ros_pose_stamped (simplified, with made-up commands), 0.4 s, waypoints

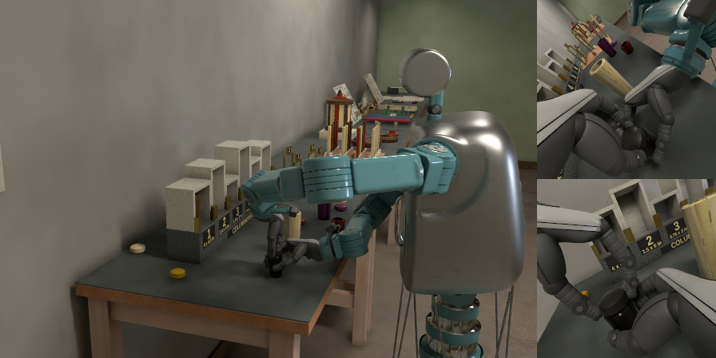R 468 203 26, 59 71 -39, 77 -64 2, 25, tips 16 25 124, 21 65 124, 4 66 125. L 466 202 66, 0 0 -100, -10 99 0, 30, tips 17 -25 124, 22 -72 125, 3 -69 126. Base. Camera 42 1526 612, 31 -92 -25, -95 -32 1
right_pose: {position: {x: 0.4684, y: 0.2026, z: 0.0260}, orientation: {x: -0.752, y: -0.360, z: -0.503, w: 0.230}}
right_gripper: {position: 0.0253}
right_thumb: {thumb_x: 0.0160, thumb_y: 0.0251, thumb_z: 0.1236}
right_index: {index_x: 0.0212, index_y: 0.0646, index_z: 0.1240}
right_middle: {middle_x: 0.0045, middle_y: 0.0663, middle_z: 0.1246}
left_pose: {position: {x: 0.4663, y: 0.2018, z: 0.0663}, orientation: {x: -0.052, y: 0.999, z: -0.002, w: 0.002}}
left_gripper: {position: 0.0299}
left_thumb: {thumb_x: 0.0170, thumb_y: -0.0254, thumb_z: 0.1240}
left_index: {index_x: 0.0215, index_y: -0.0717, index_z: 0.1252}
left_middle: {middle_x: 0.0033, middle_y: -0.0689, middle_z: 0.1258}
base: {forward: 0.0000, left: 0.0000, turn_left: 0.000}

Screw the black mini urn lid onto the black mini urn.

right_pose: {position: {x: 0.4692, y: 0.1993, z: 0.0257}, orientation: {x: -0.752, y: -0.358, z: -0.502, w: 0.233}}
right_gripper: {position: 0.0045}
right_thumb: {thumb_x: 0.0163, thumb_y: 0.0437, thumb_z: 0.1183}
right_index: {index_x: 0.0213, index_y: 0.0583, index_z: 0.1232}
right_middle: {middle_x: 0.0046, middle_y: 0.0613, middle_z: 0.1229}
left_pose: {position: {x: 0.4669, y: 0.2062, z: 0.0643}, orientation: {x: 0.330, y: 0.944, z: 0.001, w: 0.001}}
left_gripper: {position: 0.0150}
left_thumb: {thumb_x: 0.0153, thumb_y: -0.0424, thumb_z: 0.1189}
left_index: {index_x: 0.0205, index_y: -0.0560, index_z: 0.1213}
left_middle: {middle_x: 0.0042, middle_y: -0.0608, middle_z: 0.1230}
base: {forward: 0.0000, left: 0.0006, turn_left: 0.000}
